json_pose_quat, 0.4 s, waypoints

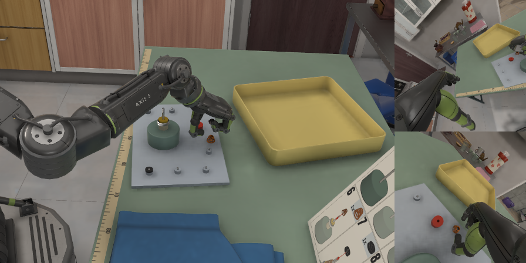R 612 -311 29, 1 0 -100, 100 1 1, 22, tips 16 22 107, 17 73 107, 6 44 74, -10 40 66, -21 39 59. L 425 36 321, 0 0 -100, -100 0 0, 96, tips 15 12 123, 21 -106 124, 4 -106 125, -13 -107 122, -28 -104 102. Base. Camera 242 -1106 674, 31 75 -59, 93 -36 4
{"right": {"position": [0.612, -0.311, 0.029], "rotation": [0.004, 0.704, 0.710, 0.001], "gripper": 0.022, "thumb": [0.016, 0.022, 0.107], "index": [0.017, 0.073, 0.107], "middle": [0.006, 0.044, 0.074], "ring": [-0.010, 0.040, 0.066], "little": [-0.021, 0.039, 0.059]}, "left": {"position": [0.425, 0.036, 0.321], "rotation": [0.000, 0.708, -0.707, -0.001], "gripper": 0.096, "thumb": [0.015, 0.012, 0.123], "index": [0.021, -0.106, 0.124], "middle": [0.004, -0.106, 0.125], "ring": [-0.013, -0.107, 0.122], "little": [-0.028, -0.104, 0.102]}, "base": [0.000, 0.000, 0.000]}

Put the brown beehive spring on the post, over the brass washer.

{"right": {"position": [0.612, -0.311, 0.007], "rotation": [0.005, 0.701, 0.713, 0.001], "thumb": [0.017, 0.022, 0.107], "ring": [-0.010, 0.040, 0.065]}, "left": {"position": [0.426, 0.036, 0.320], "rotation": [0.001, 0.708, -0.707, 0.000]}}
